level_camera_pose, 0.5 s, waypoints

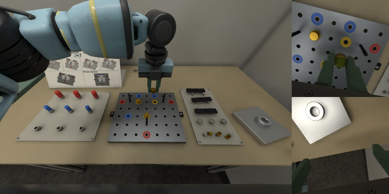R 522 248 108, -1 100 -1, 100 1 0, 110. L 31 275 293, 0 100 -1, 100 0 0, 21. Base. Head 0 48. Camera 384, 0 74 67, 100 0 0
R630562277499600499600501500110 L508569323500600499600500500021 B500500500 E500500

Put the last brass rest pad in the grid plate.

L511582325501600499600499500011 E499500
